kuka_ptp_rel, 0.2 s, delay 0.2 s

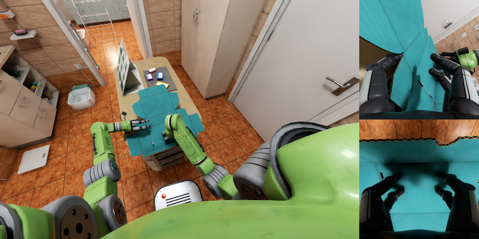R joints -23 -19 40 90 135 121 63, 444 -55 880, 22 3 -97, -14 99 0, 72, tips 18 -43 147, 18 44 147, -18 44 146, -18 -42 146. L joints 17 4 45 29 109 -117 72, 548 100 929, 13 -94 -32, -65 -33 69, 51, tips 18 30 147, 18 -38 147, -18 -30 147, -18 30 147. Torso joints 769. Base. Head -14 57. Camera 97 -15 1603, 53 -13 -84, -24 -97 0

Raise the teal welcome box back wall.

R: PTP_REL {A1 0.80, A2 2.80, A3 0.67, A4 -4.90, A5 -1.46, A6 4.22, A7 -3.19}
R: GRIP(71.0)
R: SET_index({index_x 0.0, index_y -0.4, index_z -1.1})
L: PTP_REL {A1 0.26, A2 -1.58, A3 -1.04, A4 2.62, A5 0.00, A6 0.04, A7 -8.33}
L: GRIP(56.6)
L: SET_thumb({thumb_x 0.0, thumb_y 4.0, thumb_z 0.0})
L: SET_index({index_x 0.0, index_y -4.2, index_z -0.1})
L: SET_middle({middle_x 0.0, middle_y -7.6, middle_z 0.0})
L: SET_ring({ring_x 0.0, ring_y 4.0, ring_z 0.0})
